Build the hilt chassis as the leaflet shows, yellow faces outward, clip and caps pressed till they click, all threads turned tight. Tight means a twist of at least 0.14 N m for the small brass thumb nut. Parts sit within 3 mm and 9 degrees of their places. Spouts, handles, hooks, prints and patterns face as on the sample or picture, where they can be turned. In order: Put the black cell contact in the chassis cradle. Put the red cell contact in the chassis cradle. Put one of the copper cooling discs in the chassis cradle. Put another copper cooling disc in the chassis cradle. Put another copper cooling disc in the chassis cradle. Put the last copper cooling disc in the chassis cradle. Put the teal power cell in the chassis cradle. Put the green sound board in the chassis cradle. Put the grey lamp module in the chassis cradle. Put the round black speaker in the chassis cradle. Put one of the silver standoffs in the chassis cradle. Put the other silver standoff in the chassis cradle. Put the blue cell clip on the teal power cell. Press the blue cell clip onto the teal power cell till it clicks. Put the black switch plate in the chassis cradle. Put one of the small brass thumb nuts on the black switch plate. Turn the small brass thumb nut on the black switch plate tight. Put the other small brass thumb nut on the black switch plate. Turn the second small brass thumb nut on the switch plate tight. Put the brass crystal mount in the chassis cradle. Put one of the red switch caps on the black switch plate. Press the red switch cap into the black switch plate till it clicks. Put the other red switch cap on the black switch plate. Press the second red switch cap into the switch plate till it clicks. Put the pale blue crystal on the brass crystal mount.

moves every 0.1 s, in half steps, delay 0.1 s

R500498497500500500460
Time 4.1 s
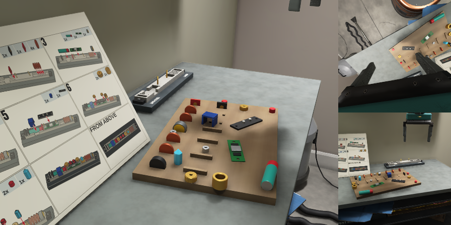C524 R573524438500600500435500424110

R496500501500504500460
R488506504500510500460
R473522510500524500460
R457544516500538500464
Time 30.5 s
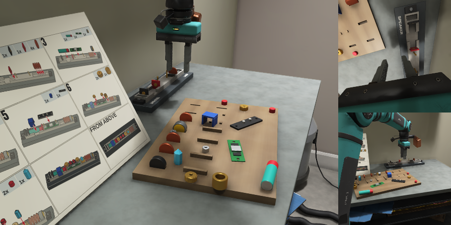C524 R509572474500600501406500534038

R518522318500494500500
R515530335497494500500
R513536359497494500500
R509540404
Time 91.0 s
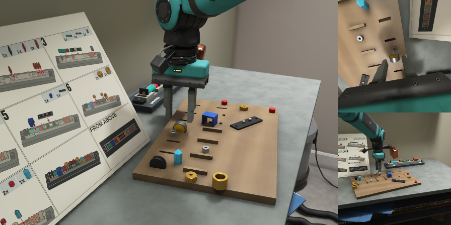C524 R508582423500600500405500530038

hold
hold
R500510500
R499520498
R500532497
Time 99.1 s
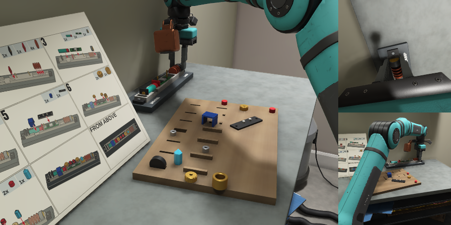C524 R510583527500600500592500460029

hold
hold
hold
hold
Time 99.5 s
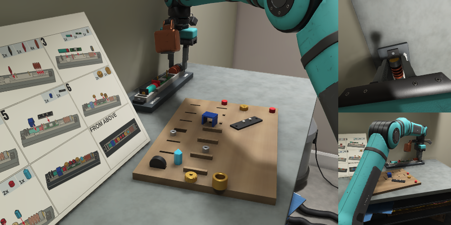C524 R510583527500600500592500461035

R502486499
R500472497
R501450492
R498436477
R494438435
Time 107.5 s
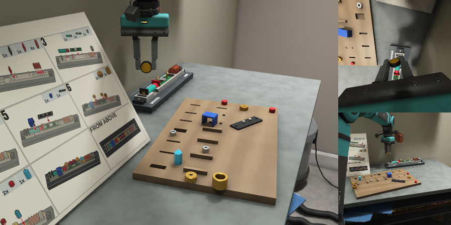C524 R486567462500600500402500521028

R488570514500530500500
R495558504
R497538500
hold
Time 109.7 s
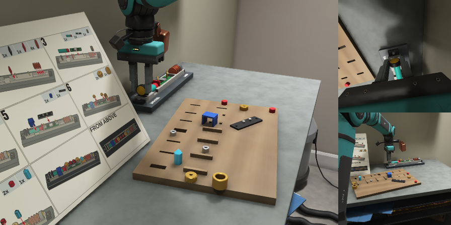C524 R484581465500600500408500539028

R499506498
R500512497
R500514497
R500514497
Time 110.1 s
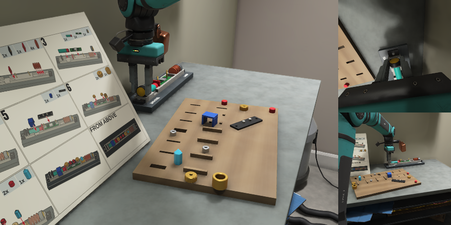C524 R484583465500600500408500539028

hold
hold
hold
R500498497500500500510
R500498497500500500507
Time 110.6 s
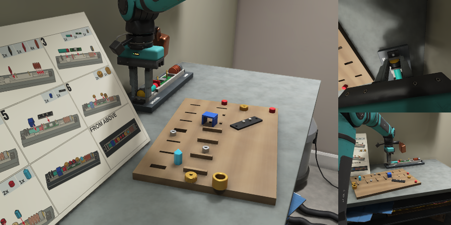C524 R484584465500600500408500539028

hold
hold
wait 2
R500486497
R500474497
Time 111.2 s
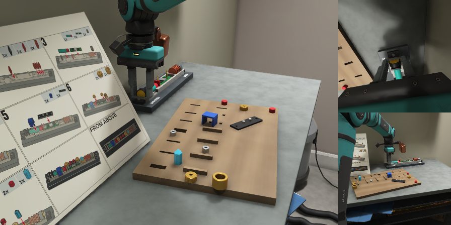C524 R484584465500600500408500539035

R500456497
R503442490
R516436464
R533440426
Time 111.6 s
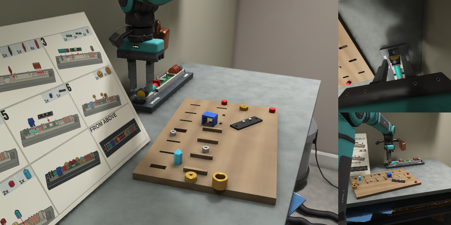C524 R485577464500600500408500539035

R549458387
R560478362
R566498347
R568510343500500500486
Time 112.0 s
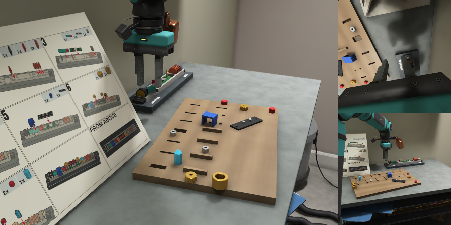C524 R493573446500600500408500539035

R566520347
R562528358
R549538387
R535548420
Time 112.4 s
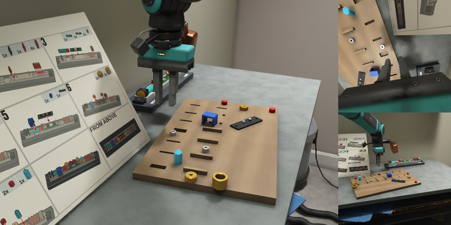C524 R502576424500600500408500539021

R520552453
R511548477
R506534491
hold
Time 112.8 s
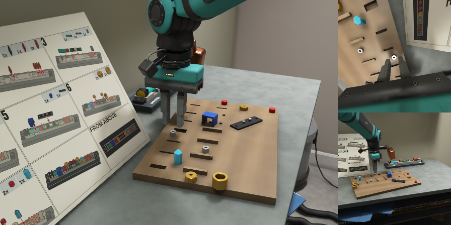C524 R504584419500600500408500539021

hold
hold
hold
R499502498
R499508498
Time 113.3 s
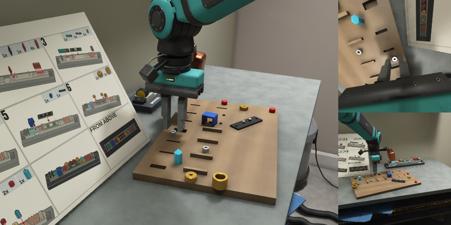C524 R504585419500600500408500539021

R500514497
R500514497
R500510497
hold
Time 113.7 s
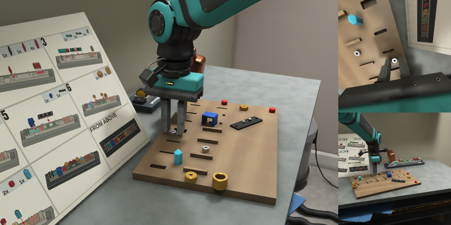C524 R504587418500600500408500539021

hold
hold
R502498499500500500486
hold
hold
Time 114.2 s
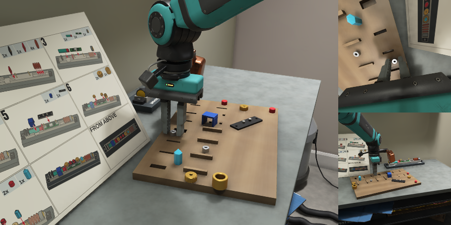C524 R504588418500600500408500539013

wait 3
R502488499
R502474499
R500452497
R500436503
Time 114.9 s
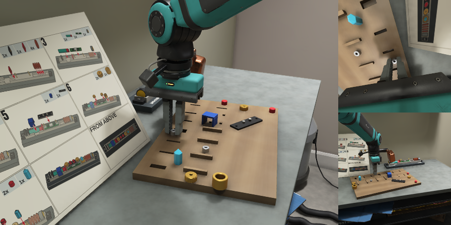C524 R504586418500600500408500539012

R494420529
R492416563
R485426608
R480444641
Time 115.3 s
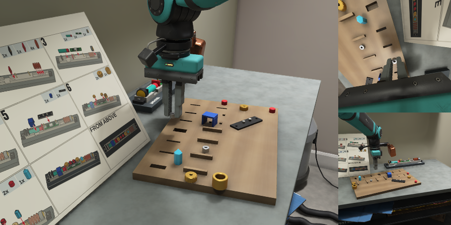C524 R504575424500600500408500539012

R476464664
R476476674
R476486677
R477492678
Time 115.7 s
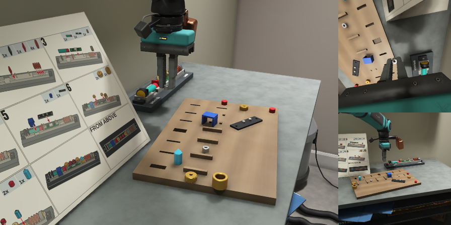C524 R500569448500600499408500539012

R476498677
R476506674
R479514654
R483522629
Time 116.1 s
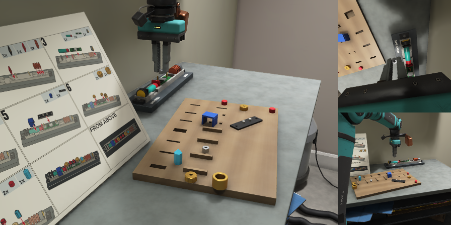C524 R497569475500600499408500539012

R488532588
R492536550
R497528522
R499516506
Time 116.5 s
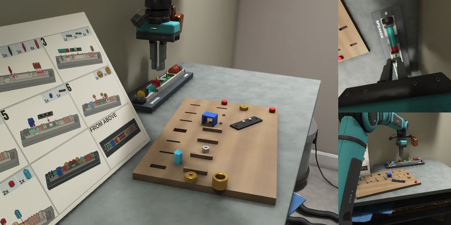C524 R495574489500600499408500539012

hold
hold
hold
hold
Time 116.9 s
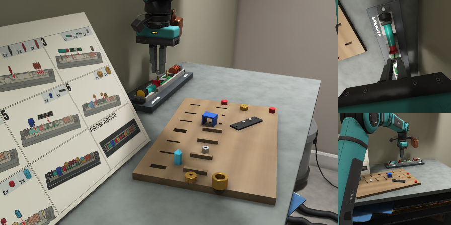C524 R495576490500600500408500539012

R499500498
R498502497
R499506496
R499508496
R500512497
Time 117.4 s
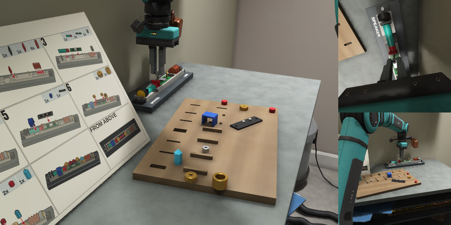C524 R495577490500600500408500539012

R500514497
R500514497
R500510497
hold
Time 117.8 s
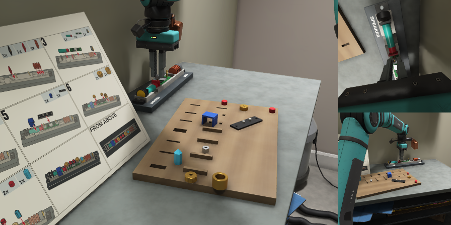C524 R495579490500600500408500539012

R502502499
hold
R500500500
R499500498
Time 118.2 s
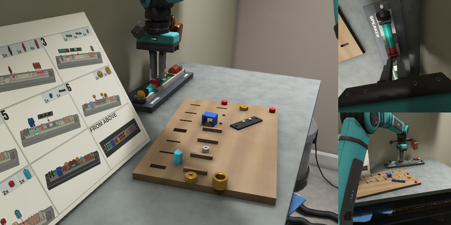C524 R495580490500600500408500539012

R499502498
R500502497
hold
hold
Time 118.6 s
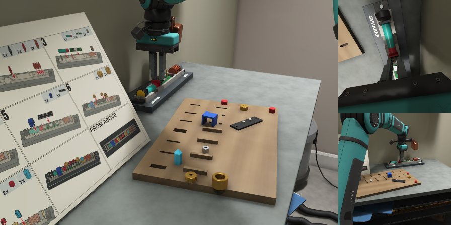C524 R495581490500600500408500539012

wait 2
R500506497
R500512497
R500514497
hold
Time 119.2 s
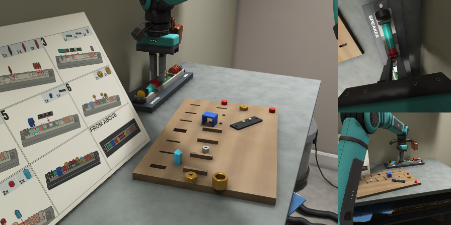C524 R495582490500600500408500539012

hold
hold
R499498498502500499510
R499498498502500499506
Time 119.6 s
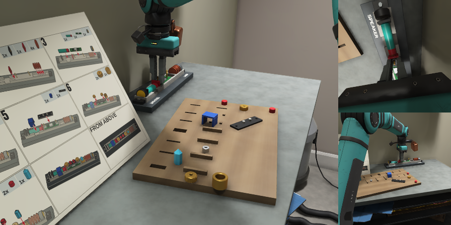C524 R495583490500600500408500539014

hold
hold
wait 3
R502486499
R502474496
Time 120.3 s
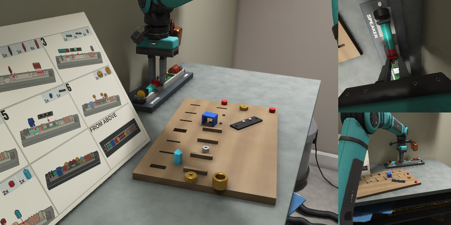C524 R494583490500600500408500539018

R502456493
R505442484
R513440453
R524446415
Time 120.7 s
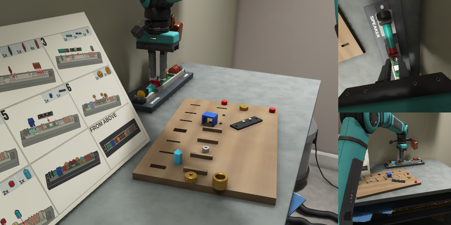C524 R495577489500600500408500539018

R535460375
R543472349500502500503
R548486338
R549494333
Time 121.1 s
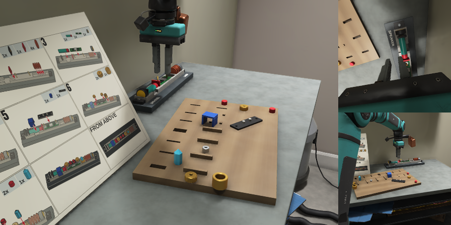C524 R500571471500600501408500539021

R549500330
R549504330
R549506330
R549510330
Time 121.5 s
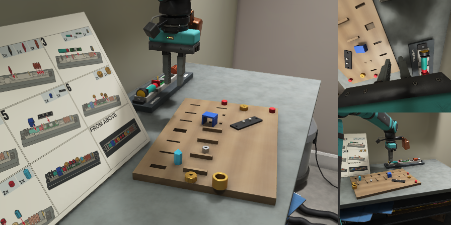C524 R507572446500600501408500540021

R549512330
R550516332
R548520338
R544526351
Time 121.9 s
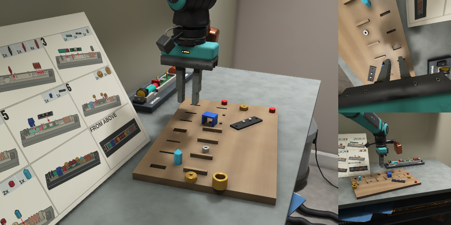C524 R514574420500600501408500540021

R534536381
R526546414
R515550449
R508548474
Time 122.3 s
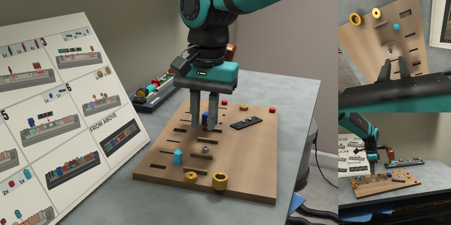C524 R519580402500600501408500540021

R505532489
R502518496
hold
hold
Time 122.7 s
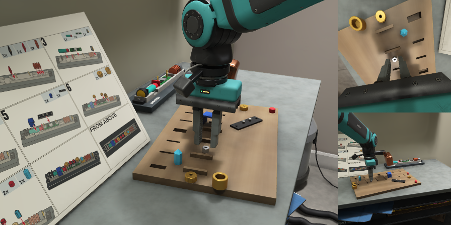C524 R520585400501600500408500540021

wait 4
R503498500
hold
hold
hold
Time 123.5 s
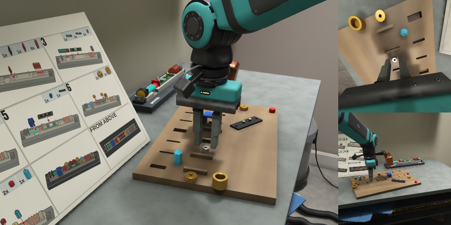C524 R520585401500600500408500540021

hold
R500504497
R500508497
R499514498
R499514498
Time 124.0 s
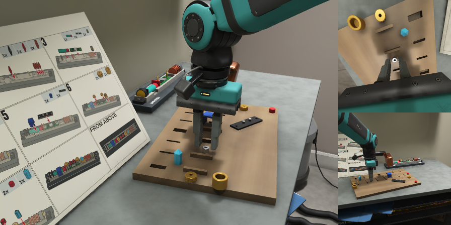C524 R520586400501600500408500540021

hold
hold
hold
R502500499500498500486
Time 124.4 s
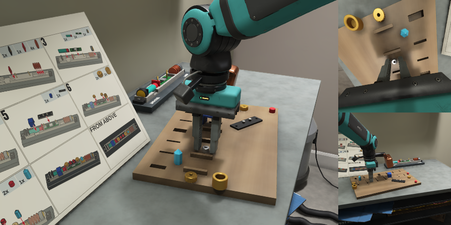C524 R520588400501600500408500540021

hold
hold
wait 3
R502488499
R502474499
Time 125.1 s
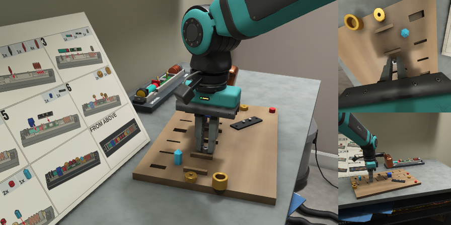C524 R520588400501600500408500539013

R502450499
R499430506
R493420538
R487420577
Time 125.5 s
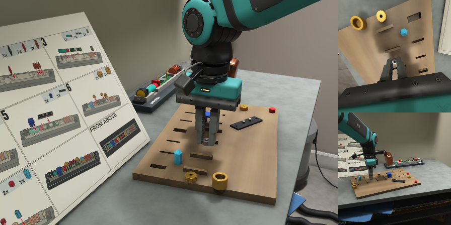C524 R520581401500600500408500539013

R477434621
R471450653
R469466671
R468478682
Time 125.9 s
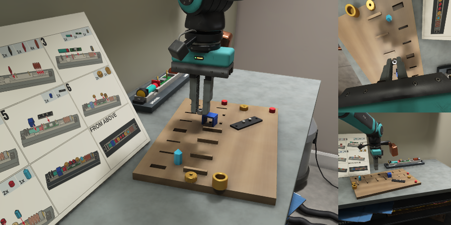C524 R516571418501600500408501539013

R469484684501502502500
R467488685
R467492685
R467494685
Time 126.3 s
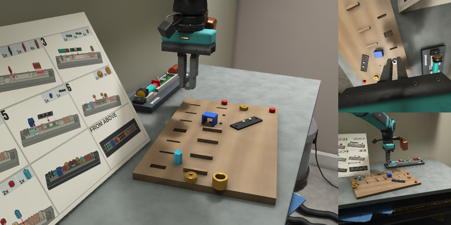C524 R511569447500600499408500540013

R467498685
R466500684
R466504684
R467508678
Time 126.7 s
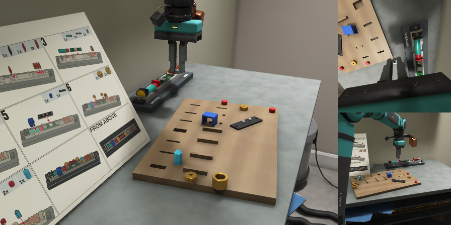C524 R507568475500600499408500540013

R471514663
R475520638
R482530597
R490536557
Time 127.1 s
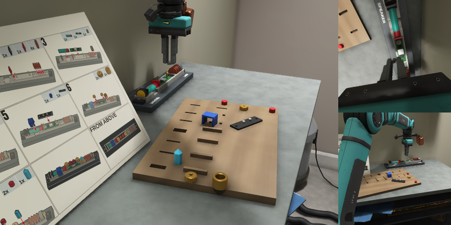C524 R502571500500600499408500540013

R496528525
R498516507
hold
hold
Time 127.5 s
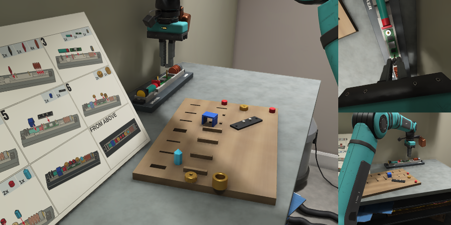C524 R501576505500600500408500540013

R500498497
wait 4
R499494496
hold
hold
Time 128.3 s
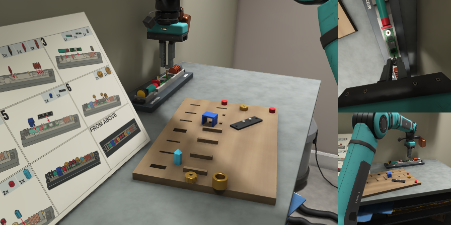C524 R501576505500600500408500540013

R500498497
R500502497
R500506497
R500508497
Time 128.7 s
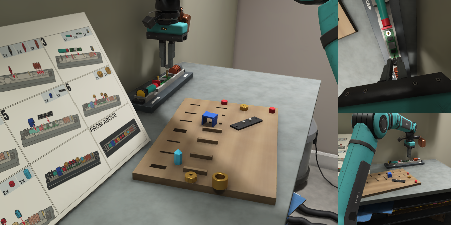C524 R501576505500600500408500540013

R500512497
R500514497
R500512497
R500510497
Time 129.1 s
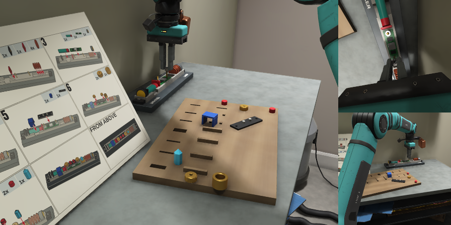C524 R501578505500600500408500540013

hold
R500502497
R499500498
hold
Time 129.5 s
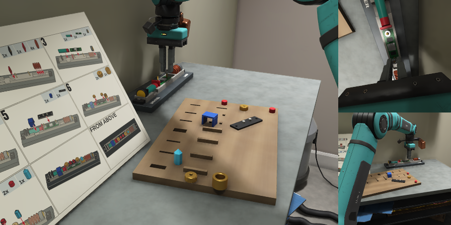C524 R501580505500600500408500540013

R499500498
R500502497
hold
hold
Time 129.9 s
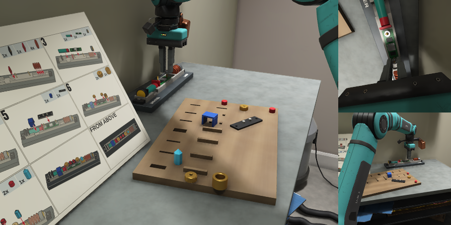C524 R501580505500600500408500540013

hold
hold
R500506497
R500514497
hold
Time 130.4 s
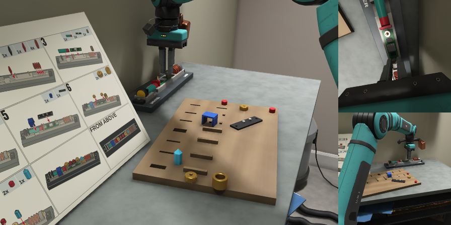C524 R501581505500600500408500540013

hold
hold
hold
R500498497500498500510
R502498499500498500506
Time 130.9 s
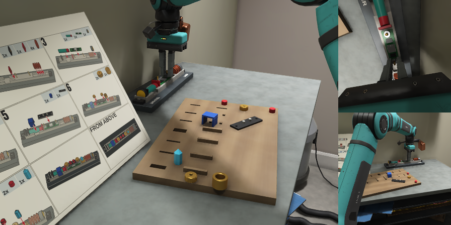C524 R501583505500600500408500540013

hold
hold
R499496498
hold
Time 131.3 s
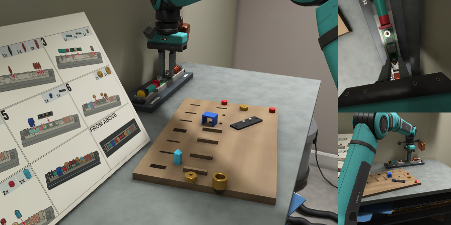C524 R501583505500600500408500539019

hold
hold
R500486497
R502474496
R502454493
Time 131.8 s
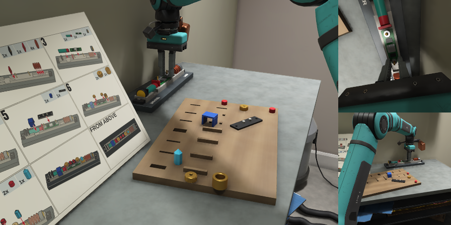C524 R501582505500600500408500539019

R505440484
R517438448500504500500
R531446408500506500500
R543460369500508500500
